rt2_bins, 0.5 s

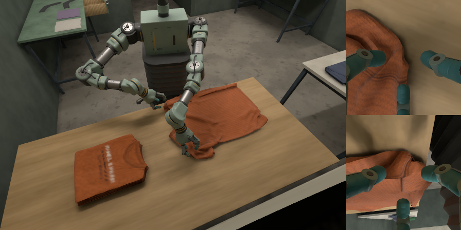R 340 -75 69, -16 57 -80, -88 28 37, 48, tips 0 -32 147, 28 16 147, -28 16 146. L 705 59 72, 30 29 -91, 88 -46 15, 48, tips 0 32 147, 28 -16 146, -28 -16 146. Base. Camera 1089 -57 893, -61 5 -79, 11 99 -2

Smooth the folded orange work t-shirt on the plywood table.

0 138 123 178 74 114 130 170 128 128 128 128 128 128 128 128 128 121 120 178 105 142 122 169 128 128 128 128 128 128 128 128 128 128 128 128
